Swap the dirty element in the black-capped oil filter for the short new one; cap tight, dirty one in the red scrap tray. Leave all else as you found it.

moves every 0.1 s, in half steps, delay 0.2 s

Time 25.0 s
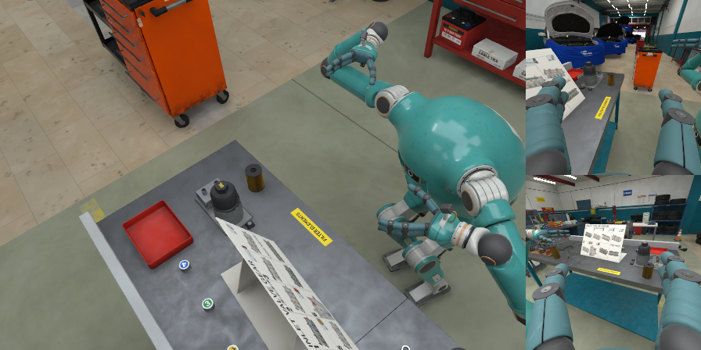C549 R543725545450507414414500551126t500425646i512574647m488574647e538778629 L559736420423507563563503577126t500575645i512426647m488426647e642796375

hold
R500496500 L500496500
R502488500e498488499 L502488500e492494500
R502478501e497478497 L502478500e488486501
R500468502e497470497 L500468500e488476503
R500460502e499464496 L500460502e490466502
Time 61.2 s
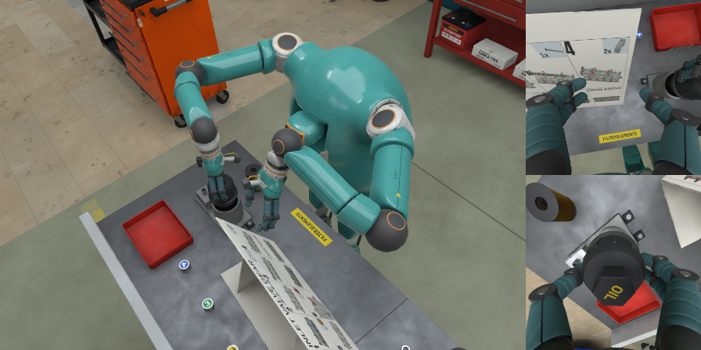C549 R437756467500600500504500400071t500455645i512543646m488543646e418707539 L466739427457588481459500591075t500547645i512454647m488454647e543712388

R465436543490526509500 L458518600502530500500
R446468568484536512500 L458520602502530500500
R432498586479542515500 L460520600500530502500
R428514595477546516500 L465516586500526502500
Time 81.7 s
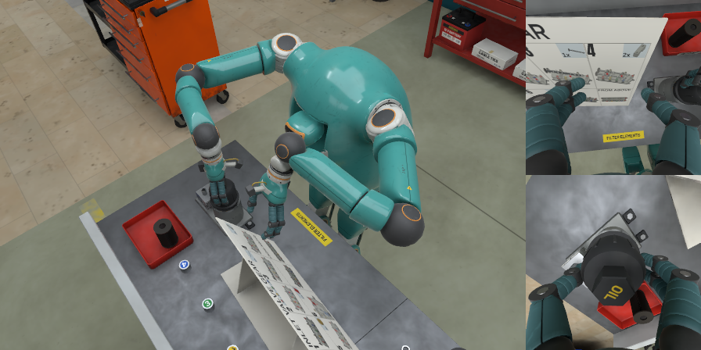C549 R437764467500600500503500400071t500455645i512543646m488543646e417710539 L470737418459588477452500588079t500549645i512453647m488452646e551706387

R500506500
hold
hold
R498500500500528500500
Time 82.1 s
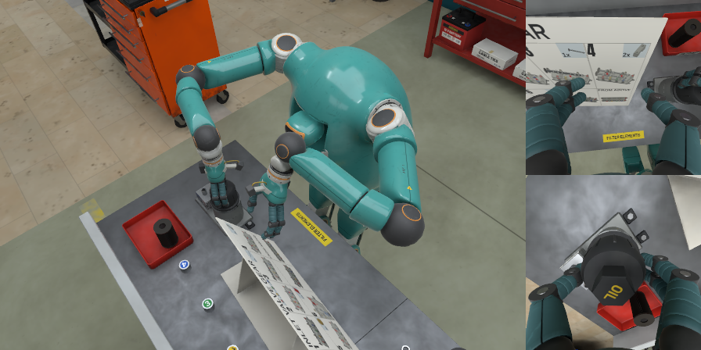C549 R437765467500600500503500400071t500455645i512543646m488543646e417711539 L470737418459588477452500588079t500549645i512453647m488452646e551706387

R498500500500558500500
R496500501502582500500
R496500501502600500500
R498500500502608500500
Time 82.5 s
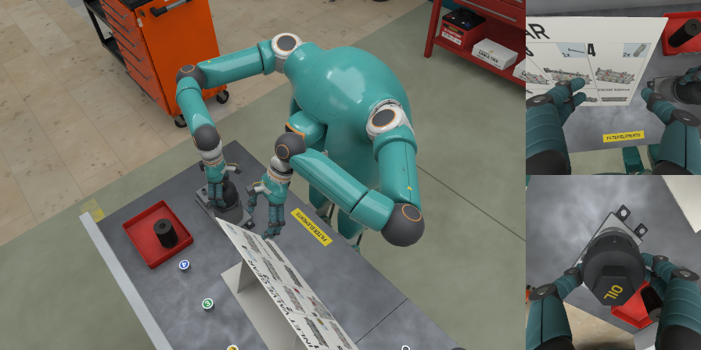C549 R437765467500600500474500403071t500455645i512543646m488543646e417711539 L470737418459588477452500588079t500549645i512453647m488452646e551706387

R498500500502610500500e500490502
R498500500502610500500
R498500500502610500500
R498500500502610500500
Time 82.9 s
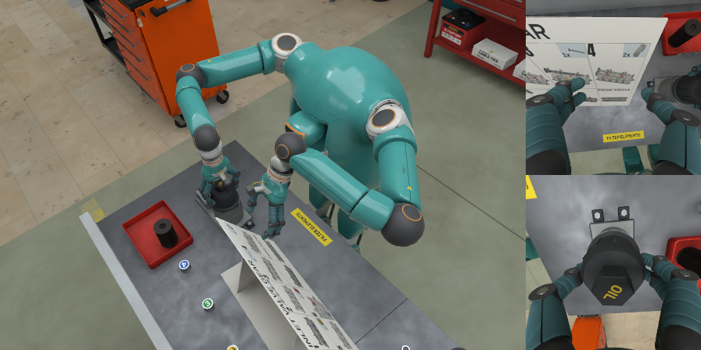C549 R437765467500600500412500452071t500455645i512543646m488543646e417710539 L470737418459588477452500588079t500549645i512453647m488452646e551706387

R498500500501610498500
R498500500500610498500
R498500500500612500500
R498500500502610500500
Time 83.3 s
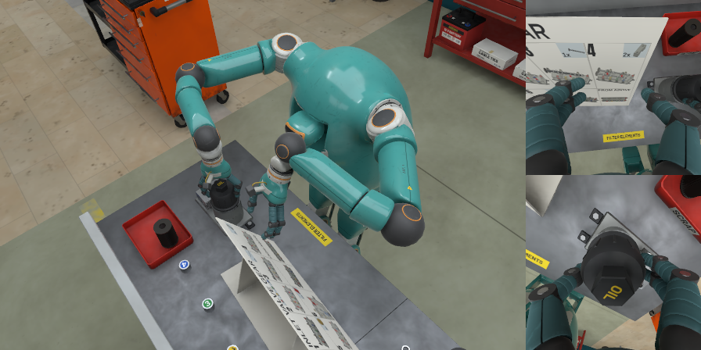C549 R437766467500600500405500532071t500455645i512543646m488543646e418709539 L470737418459588477452500588079t500549645i512453647m488452646e551706387

R498500500501610498500
R498500500500610498500
R498500500500610500500
R498500500500610500500
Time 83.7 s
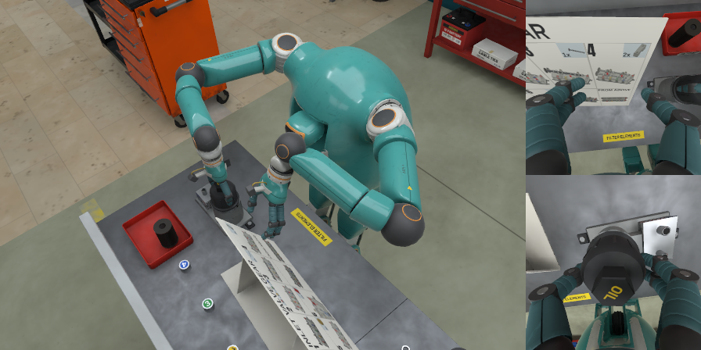C549 R437766467500600501460499592071t500455645i512543646m488543646e418709539 L470737418459588477452500588079t500549645i512453647m488452646e551706387

R498500500500612500500
R498500500500612500500
R498500500502610500500
R498500500502610500500
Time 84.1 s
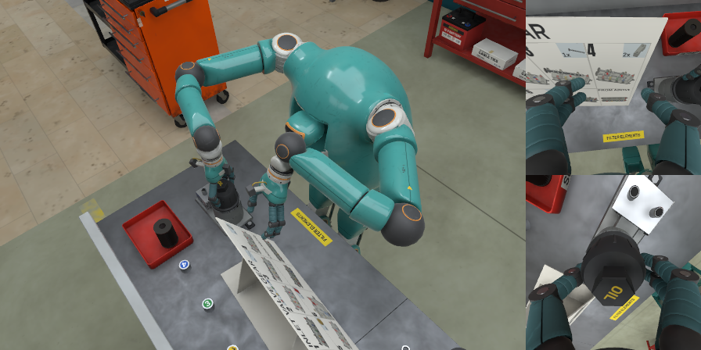C549 R437766467500600500541500591071t500455645i512543646m488543646e418708539 L470737418459588477452500588079t500549645i512453647m488452646e551706387

R498500500500610500500
R498500500500610500500
R498500499502610500500
R498500499502610500500
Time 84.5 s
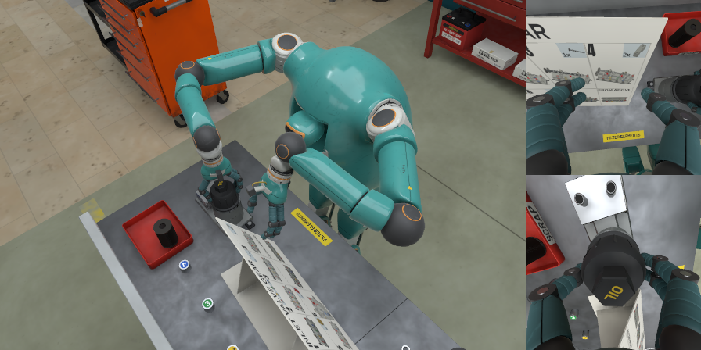C549 R437766467500600500595500531071t500455645i512543646m488543646e418708539 L470737418459588477452500588079t500549645i512453647m488452646e551706387

R498500499500610500500
R498500500500610500500e500488502
R498500500500604498500
R498500499500566498500
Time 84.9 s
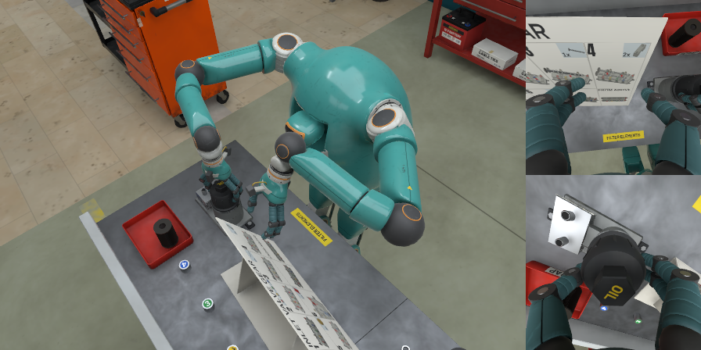C549 R437766467499600500587501451071t500455645i512543646m488543646e418707539 L470737418459588477452500588079t500549645i512453647m488452646e551706387

hold
R498500500500504500500
R498500500500500500500
hold
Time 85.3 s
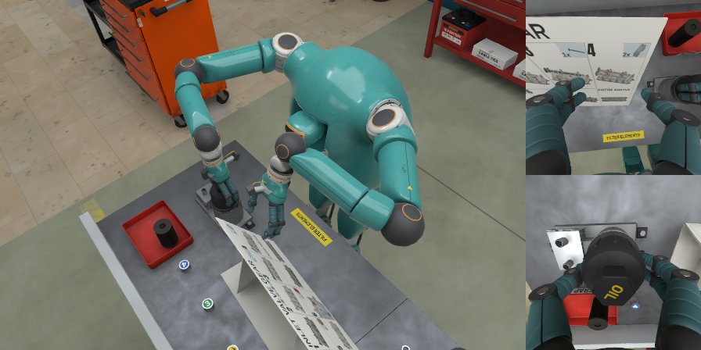C549 R437766467500600500561500421071t500455645i512543646m488543646e418705539 L470737418459588477452500588079t500549645i512453647m488452646e551706387

Rt500525496i500481498m500480498
Rt500509500i500493500m500493500
R498498499500498500500t500499500i500501500m500501500
R498500499500496500500t500498500i500502500m500502500
R498500500500496500500t500497500i500503500m500503500
R498500500500492500500t500496500i500503500m500504500
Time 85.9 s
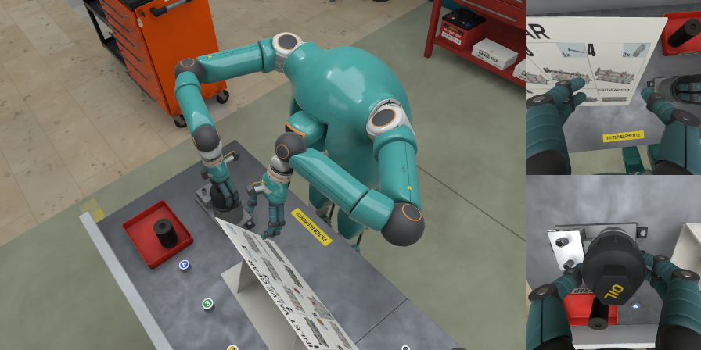C549 R437766467500600501562500421074t500454645i512545647m488545646e418705539 L470737418459588477452500588079t500549645i512453647m488452646e551706387

R500500500500480500500t500494500i500506500m500506500
R502500500500442500500t500496500m500504500
R502500500498404500500i500503500m500502500
R500500500498386499500
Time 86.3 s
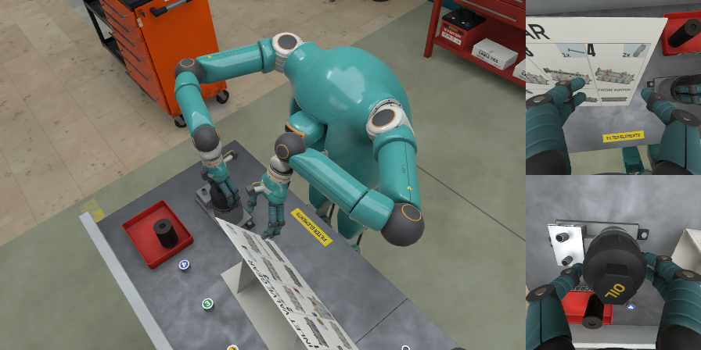C549 R437766467500600501578501437085t500448645i512551647m488551647e418706539 L470737418459588477452500588079t500549645i512453647m488452646e551706387

R500500500500382500500
R500500500500382500500
R500500500498382500500
R500500500498382500500
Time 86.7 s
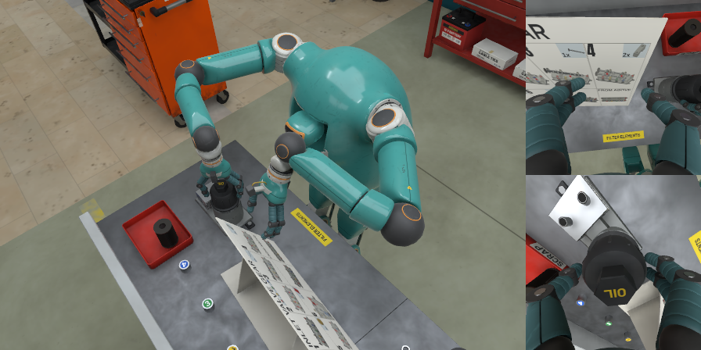C549 R437766467500600501598500519086t500448645i512551647m488551647e418707539 L470737418459588477452500588079t500549645i512453647m488452646e551706387

R500500500498382500500
R500500500500382500500
R500500500500382500500
R500500500498382500500
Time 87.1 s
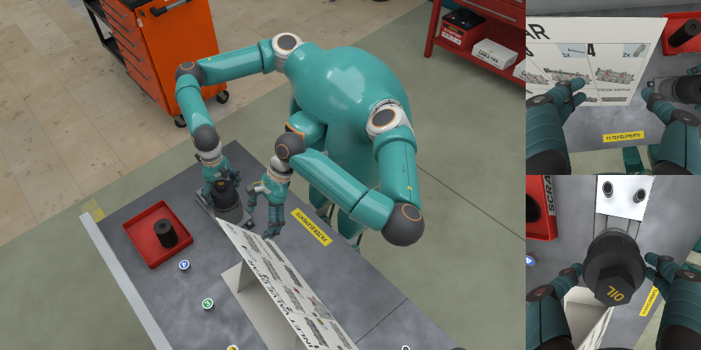C549 R437766467500600501547499588086t500448645i512551647m488551647e418709539 L470737418459588477452500588079t500549645i512453647m488452646e551706387

R500500500498382500500
R500500500498382500500
R500500500500382500500e500496500
R500500500500382500500
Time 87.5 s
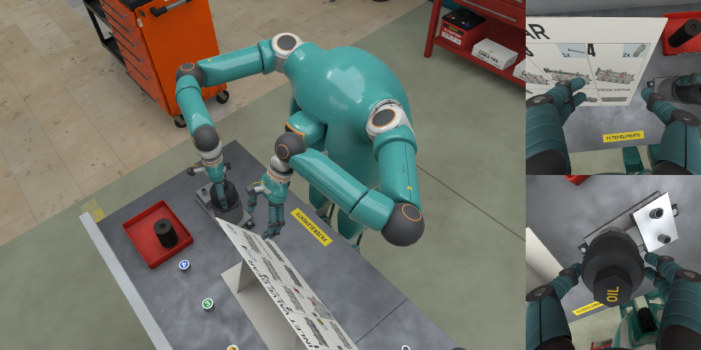C549 R437766467500600500472500596086t500448645i512551647m488551647e417709539 L470737418459588477452500588079t500549645i512453647m488452646e551706387

R500500498498382500500
R500500500498384499500
R500500500500382500500
R500500500500382500500
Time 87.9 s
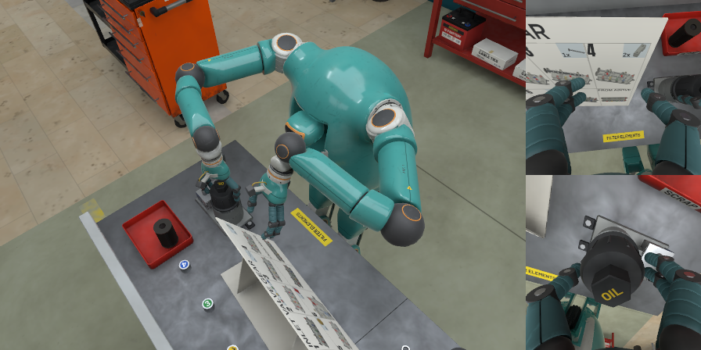C549 R437766467500600500404500528086t500448645i512551647m488551647e417710539 L470737418459588477452500588079t500549645i512453647m488452646e551706387

R500500500498390500500
R500500500498432500500
R500500500500476500500
hold
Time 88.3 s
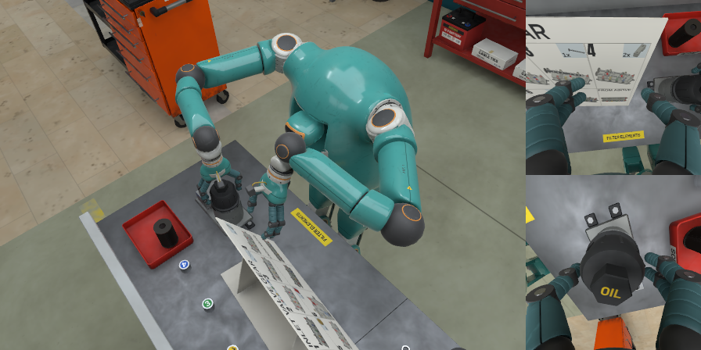C549 R437766467500600500409500459086t500448645i512551647m488551647e417710539 L470737418459588477452500588079t500549645i512453647m488452646e551706387

hold
R500500500500502500500t500506500i500496500m500496500
Rt500514500i500488500m500488500
R500500500500504500500t500513500m500488500
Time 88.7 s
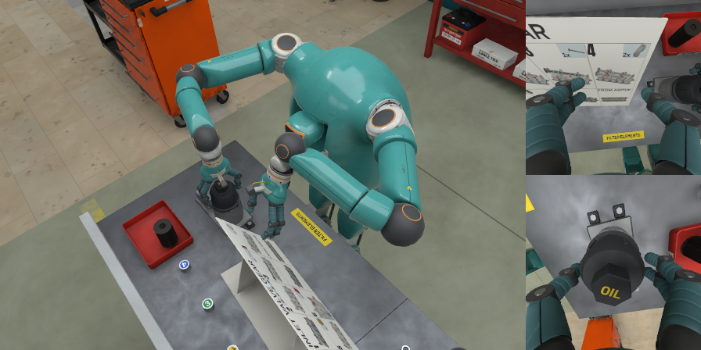C549 R437766467500600501411500455085t500449646i512551647m488551647e417711539 L470737418459588477452500588079t500549645i512453647m488452646e551706387

R500500500500506500500t500498500i500500499m500500501
R498500499500512500500t500506500i500497500m500497500
R498500499500524500500t500519498i500487499m500487499
R500502500500558500500t500532494i500477497m500477496
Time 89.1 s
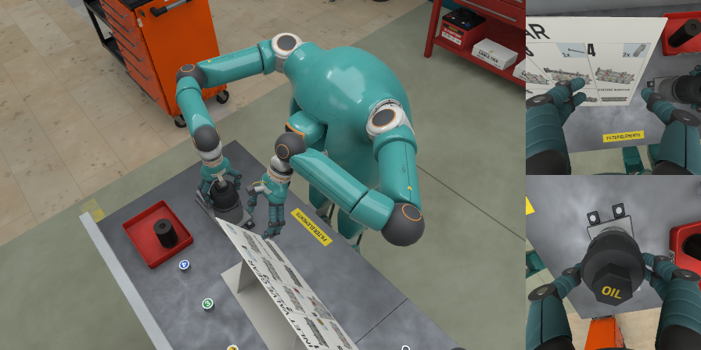C549 R437766467500600501409500458076t500452646i512545646m488545647e417711539 L470737418459588477452500588079t500549645i512453647m488452646e551706387

R500502498500596500500m500478497
R498500499500614500500t500534493i500474496m500474496
R498500499502618500500
R498500499502618500500
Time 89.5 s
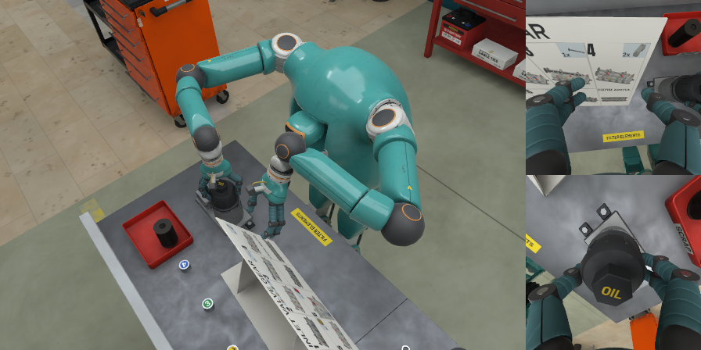C549 R437766467500600500402500520071t500454645i512543646m488543647e417710539 L470737418459588477452500588079t500549645i512453647m488452646e551706387

R498500499502618501500
R498500499502618501500
R496500499500618500500e500490502
R496500499500618500500
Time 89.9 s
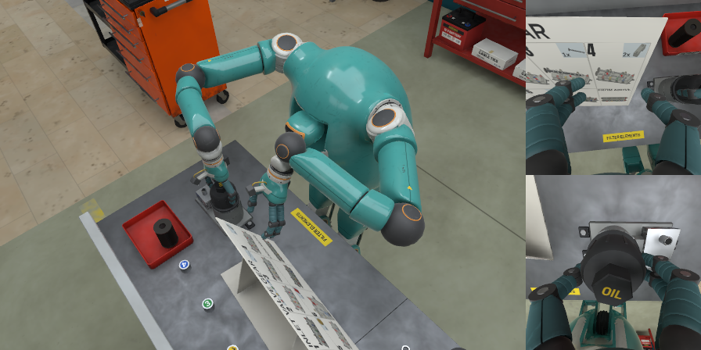C549 R437766467500600501453500588071t500455645i512543646m488543647e418710539 L470737418459588477452500588079t500549645i512453647m488452646e551706387

R496500499502620500500
R496500501502620500500
R496500501502618501500
R496500501504618499500
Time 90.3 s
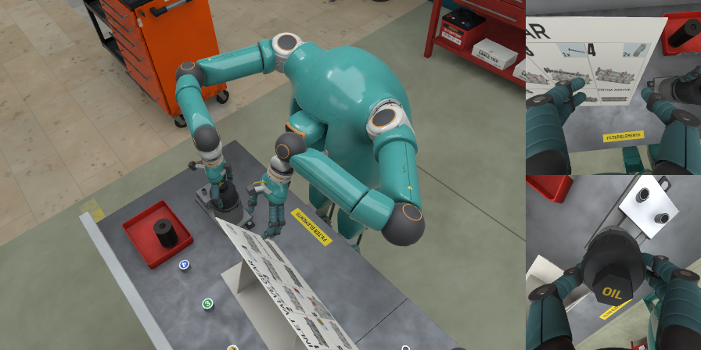C549 R437766466500600499539500592071t500455645i512543646m488543647e417709539 L470737418459588477452500588079t500549645i512453647m488452646e551706387

R496500501504618499500
R499500502502618500500
R499500502502618500500
R499500502501618498500
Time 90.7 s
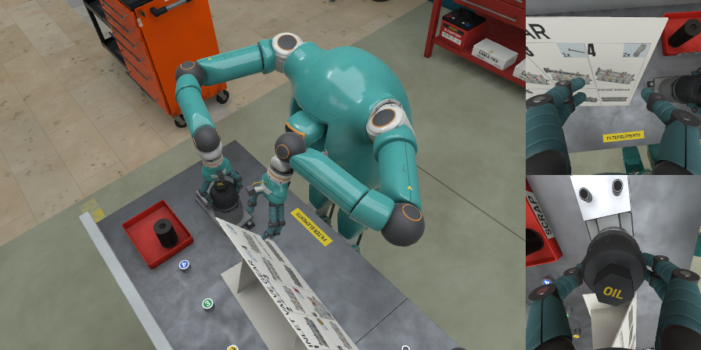C549 R437766466500600500592500538071t500455645i512544647m488543647e418708539 L470737418459588477452500588079t500549645i512453647m488452646e551706387

R499500502501618498500
R499500502501618498500
R500500502501610498500
R500500500501568498500
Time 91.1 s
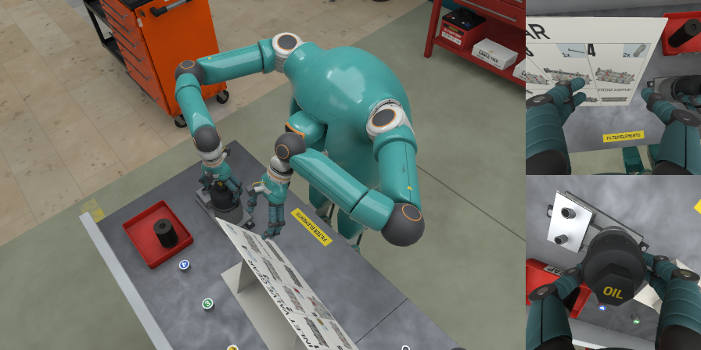C549 R437766466499600500588501453071t500455645i512544647m488543647e418707539 L470737418459588477452500588079t500549645i512453647m488452646e551706387

R500500500500524498500
hold
hold
Rt500525496i500480497m500480497
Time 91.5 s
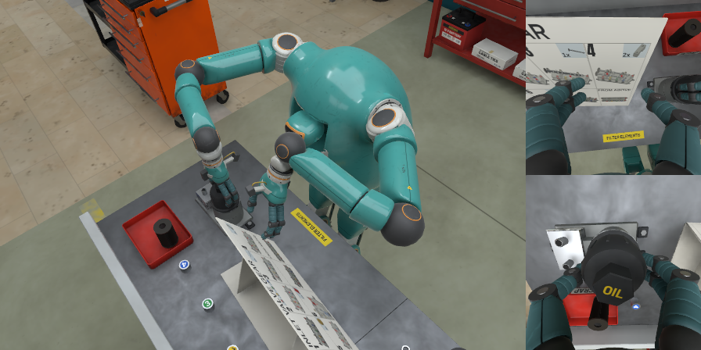C549 R437767467500600501561501421072t500455645i512544647m488543647e418706539 L470737418459588477452500588079t500549645i512453647m488452646e551706387

Rt500509500i500493500m500493500
R500500500500498500500t500499500i500501500m500501500
R500500500500496500500t500498500i500502500m500502500
R500500500500492498500t500497500i500503500m500503500
R500500500498480499500t500496500i500504500m500504500
R500500500498442500500t500495500i500505500m500506500
R500500502498404500500m500504500
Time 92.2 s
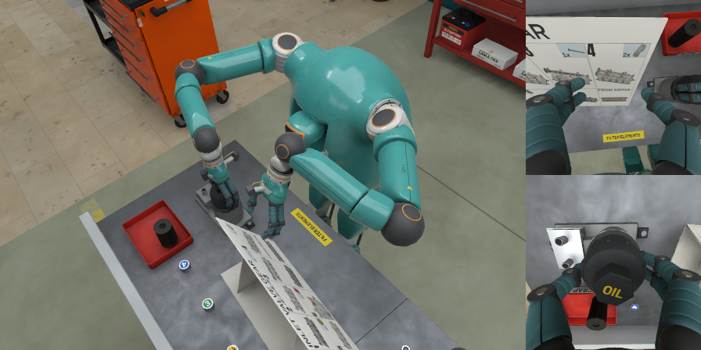C549 R437766466500600501565500424078t500452645i512547647m488546647e418707539 L470737418459588477452500588079t500549645i512453647m488452646e551706387

R500500500500386500500t500498500
R500500500500384500500
R500500500498382500500
R500500500498382500500
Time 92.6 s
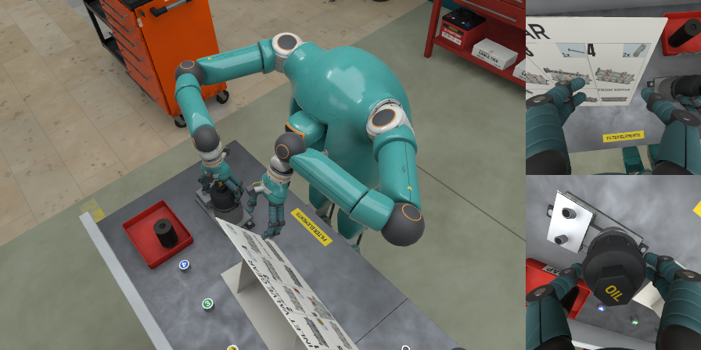C549 R437767467500600501599500486086t500448645i512551647m488550647e418708539 L470737418459588477452500588079t500549645i512453647m488452646e551706387

R500500500498382500500e500496500
R500500500500382500500
R500498500500384500500
R500500500498384500500
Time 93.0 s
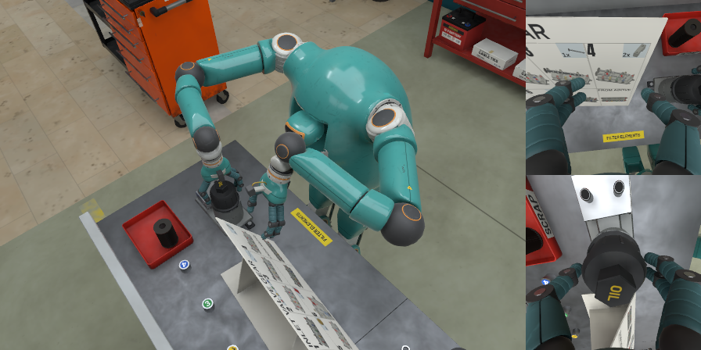C549 R437767467500600500573500568086t500448645i512551647m488550647e418708539 L470737418459588477452500588079t500549645i512453647m488452646e551706387

R500500500498382500500
R500500500498382500500
R500500500498382500500
R500500500500382500500
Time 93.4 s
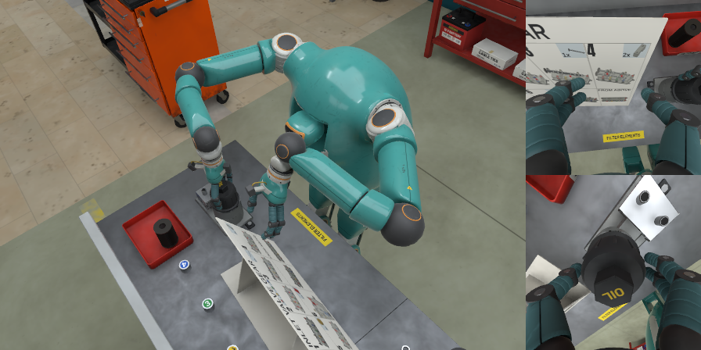C549 R437766467500600500505500600086t500448645i512551647m488550647e418709539 L470737418459588477452500588079t500549645i512453647m488452646e551706387

R500500500500382500500
R500500500498382500500
R500500500498382500500
R500500500500382500500
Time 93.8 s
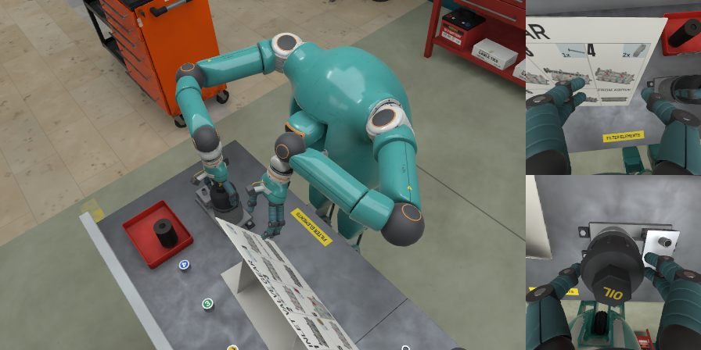C549 R437766467500600501426500567086t500448645i512551647m488550647e418710539 L470737418459588477452500588079t500549645i512453647m488452646e551706387

R500500500500382500500
R500500500498390500500
R500500500498432500500
R500500500500474500500
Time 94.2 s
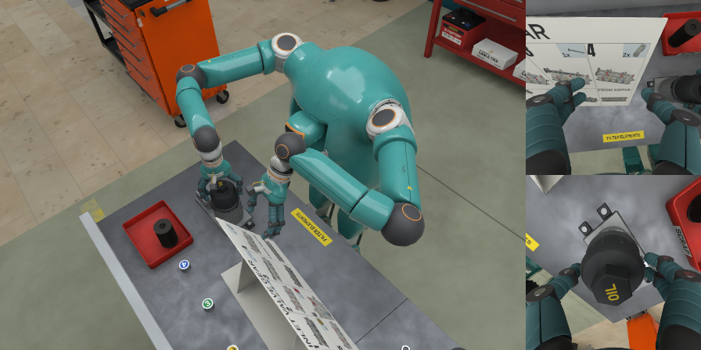C549 R437766467500600501403500474086t500448645i512551647m488550647e417711539 L470737418459588477452500588079t500549645i512453647m488452646e551706387

hold
hold
R500500500500502500500t500506500i500496500m500497500
R500502500500504500500t500514500i500488500m500489500
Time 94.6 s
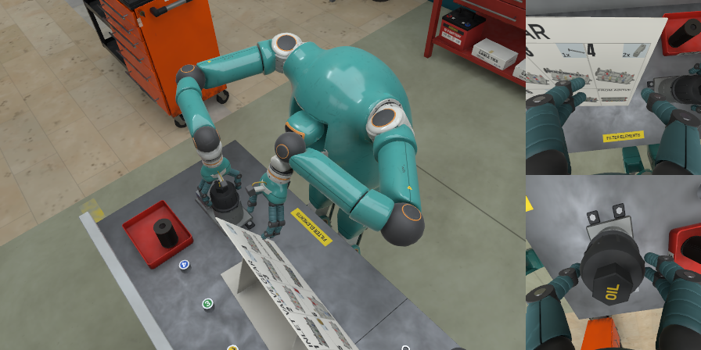C549 R437766467500600500411500455086t500448645i512551647m488550647e417711539 L470737418459588477452500588079t500549645i512453647m488452646e551706387

hold
R500500500500504500500t500497500i500495500m500495500
R498500499500512500500t500505500i500496500m500497500
R498500500500524500500t500519498i500487499m500488499
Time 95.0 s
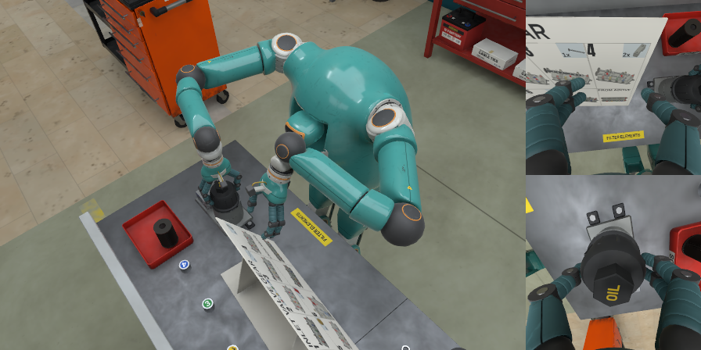C549 R437767467500600500410500456074t500454646i512545647m488544647e417711539 L470737418459588477452500588079t500549645i512453647m488452646e551706387

R500500500500560500500t500532494i500479497m500480497
R500500500500596500500t500532494i500478497m500480497
R498500499502612500500t500534493i500474496m500475496e500490500
R498500499502618500500
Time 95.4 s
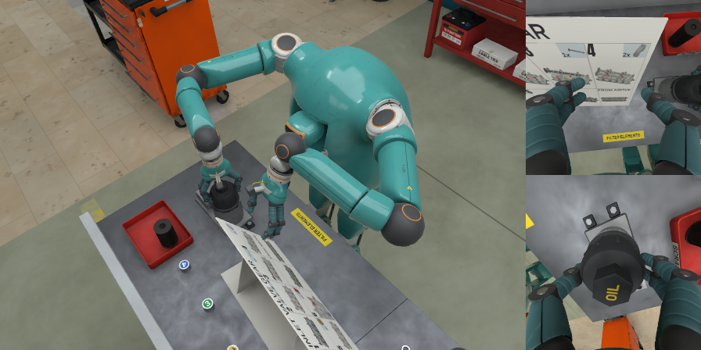C549 R437767467500600500402500479072t500454645i512543647m488543647e417711539 L470737418459588477452500588079t500549645i512453647m488452646e551706387

R498500499500618500500
R498500499500618500500
R498500499502618500500
R498500499502618500500
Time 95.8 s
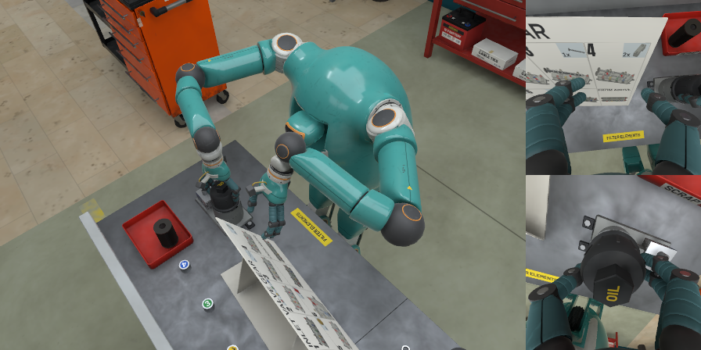C549 R437767467500600500428500569071t500455645i512543647m488543647e417710539 L470737418459588477452500588079t500549645i512453647m488452646e551706387

R498500499500618500500
R498500500500616502500
R498500500502616500500
R498500500502618500500
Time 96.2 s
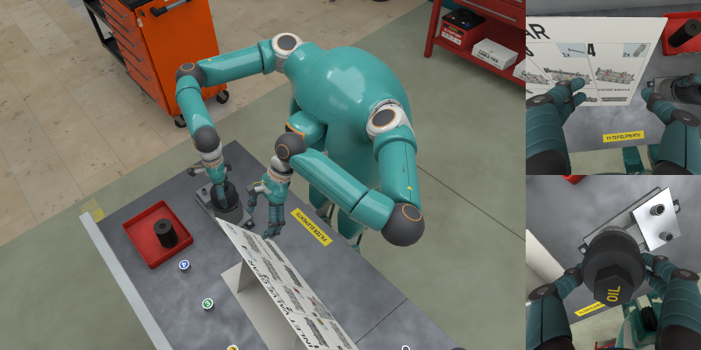C549 R437767467500600500497500600071t500455645i512543647m488543647e417709539 L470737418459588477452500588079t500549645i512453647m488452646e551706387

R496500501502618500500
R498500500502618500500
R498500500502618500500
R498500500502618500500
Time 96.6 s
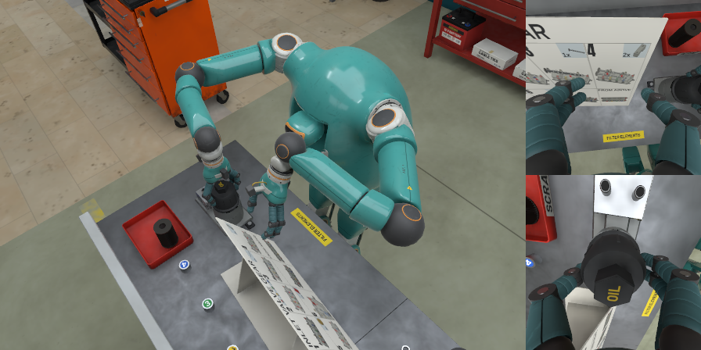C549 R437767466500600500575500566071t500455645i512543647m488543647e417709539 L470737418459588477452500588079t500549645i512453647m488452646e551706387

R498500500501618498500
R498500500501618498500
R498500500501616498500
R498500500501608498500
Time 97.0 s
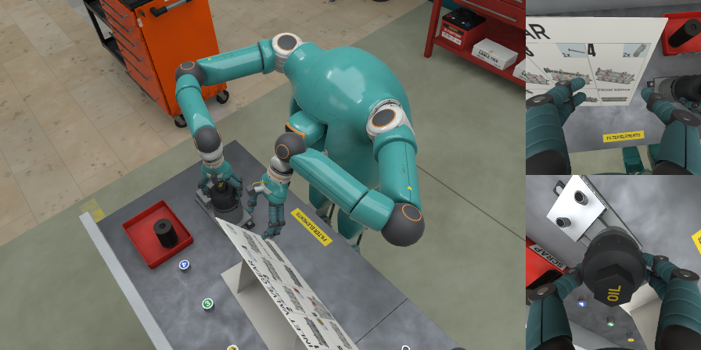C549 R437767466499600500596501472071t500455645i512544647m488543647e418708539 L470737418459588477452500588079t500549645i512453647m488452646e551706387

R498500500500568498500
R500500500500524500500
hold
hold
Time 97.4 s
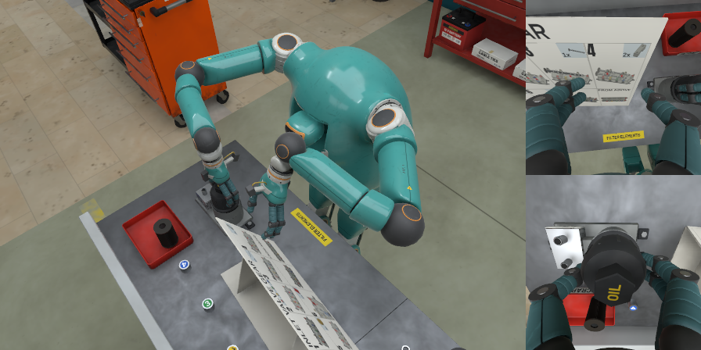C549 R437767467500600500561501421071t500455645i512544647m488543647e418707539 L470737418459588477452500588079t500549645i512453647m488452646e551706387

Rt500525496i500479497m500481497
R498498500t500509500i500493500m500493500
Rt500499500i500501500m500501500
R500498500500496498500t500498500i500502500m500502500
R500498500500492498500t500497500i500503500m500503500
R500500500498482500500t500496500i500504500m500504500
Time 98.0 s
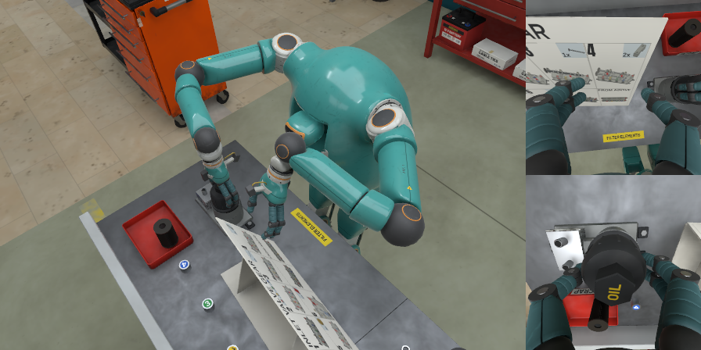C549 R437767467500600501562501422075t500453645i512546647m488545647e418707539 L470737418459588477452500588079t500549645i512453647m488452646e551706387

R500500500498446500500t500494500i500505500m500506500
R500500500500408500500t500496500m500504500
R500500500500390500500i500502500
R500500500498388500500
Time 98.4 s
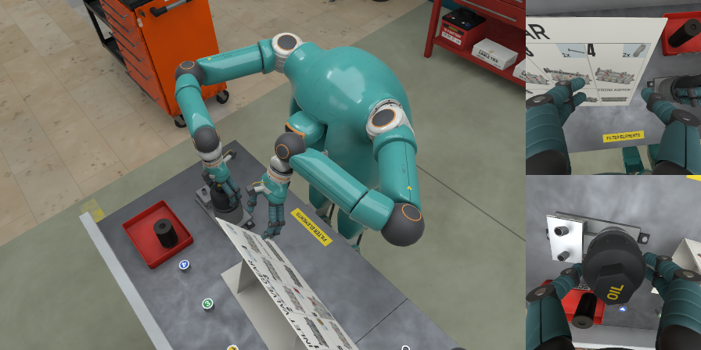C549 R437767467500600501587500452085t500448645i512550647m488550647e418708539 L470737418459588477452500588079t500549645i512453647m488452646e551706387

R500500500498388500500e500498502
R500500500500388500500
R500500500500388500500
R502502500498388500500
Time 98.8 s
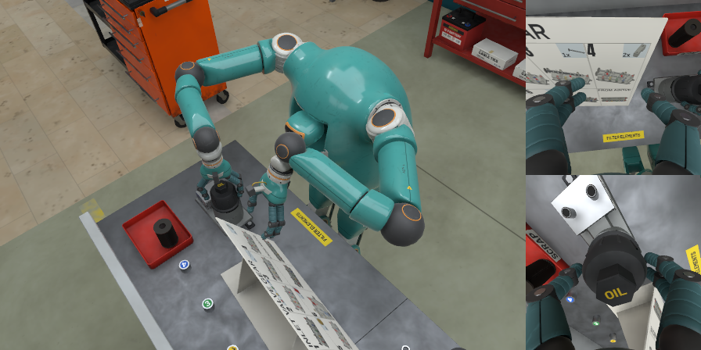C549 R437767467500600500597500523086t500448645i512551647m488551647e418708539 L470737418459588477452500588079t500549645i512453647m488452646e551706387

R500500500498388500500
R500500500500388500500
R500500500500388500500
R500500500498388500500
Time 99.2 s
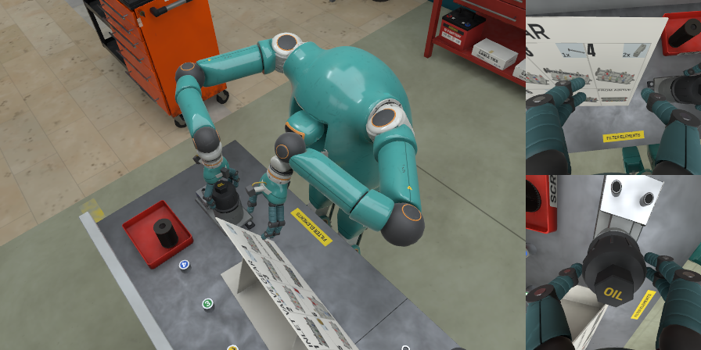C549 R437767467500600500547500588086t500448645i512551647m488551647e418709539 L470737418459588477452500588079t500549645i512453647m488452646e551706387

R500500500498388500500
R500500500498388500500
R500500500500388500500
R500500500500388500500
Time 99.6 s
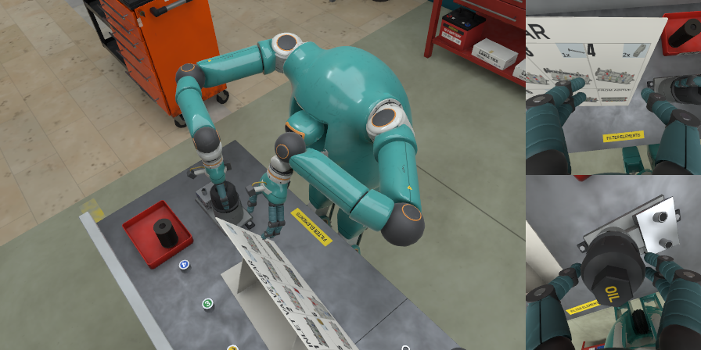C549 R437767467500600500456500590086t500448645i512551647m488551647e418710539 L470737418459588477452500588079t500549645i512453647m488452646e551706387

R500500500498388500500
R500500500498388500500
R500500500500388500500
R500500500500388500500
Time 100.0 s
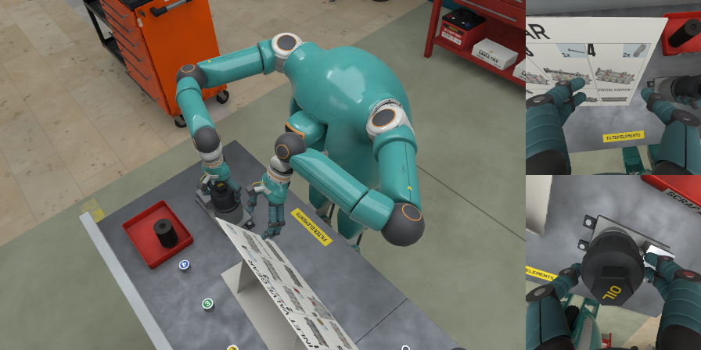C549 R437767467500600500403500526086t500448645i512551647m488551647e417711539 L470737418459588477452500588079t500549645i512453647m488452646e551706387

R500500500500390500500
R500500500500396500500
R500500500500434498500
hold
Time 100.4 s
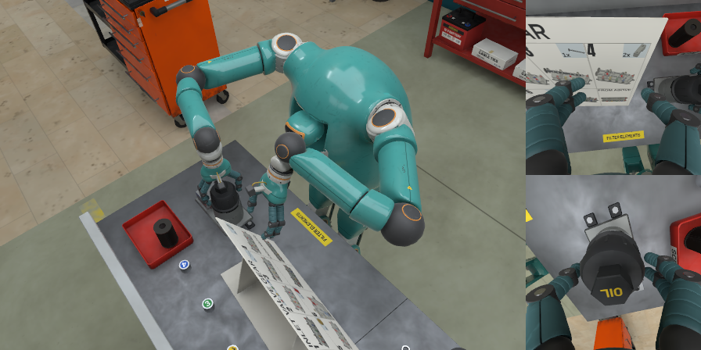C549 R437767467500600501415500447086t500448645i512551647m488551647e418711539 L470737418459588477452500588079t500549645i512453647m488452646e551706387

hold
hold
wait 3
Rt500510500i500492500m500493500
Rt500514500i500489500m500489500
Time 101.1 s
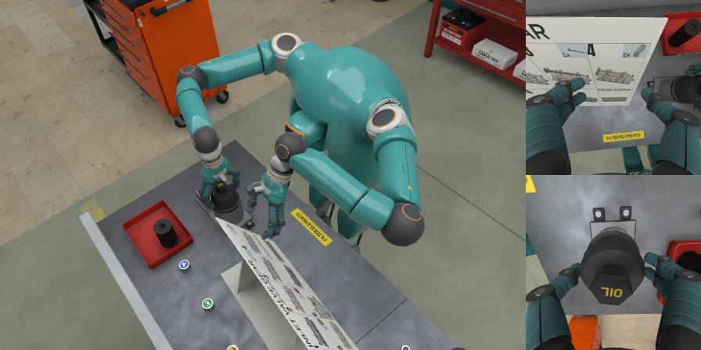C549 R437767467500600501421501439086t500448645i512551647m488551647e418712539 L470737418459588477452500588079t500549645i512453647m488452646e551706387

R500500500500504500500t500512500i500489500
R500500500498506500500t500497500i500495500m500495500
R498500500500510500500t500508499i500492499m500494499
R500500500500522500500t500522497i500483498m500485498
